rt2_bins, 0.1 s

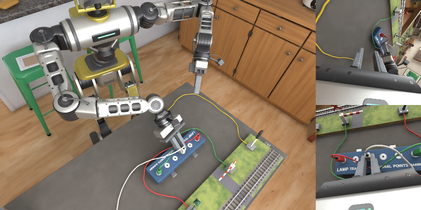R 593 74 49, 65 22 -73, 32 -95 0, 13. L 430 251 124, 54 -44 -72, 55 -46 70, 28. Base. Camera 867 -217 780, -53 34 -78, 50 86 3

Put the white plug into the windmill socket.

0 128 128 128 128 128 128 255 128 128 128 128 128 128 190 128 128 128
